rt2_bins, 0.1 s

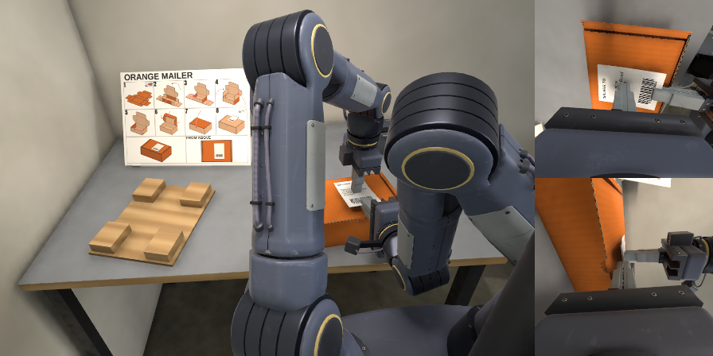R 391 -24 92, 98 5 -17, 17 1 98, 0. L 453 -21 96, 3 0 -100, -100 -5 -3, 0. Base. Camera -176 226 596, 82 -5 -58, -10 -99 -6

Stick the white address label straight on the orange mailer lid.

0 128 128 128 128 128 128 255 128 129 126 128 128 128 254 128 128 128
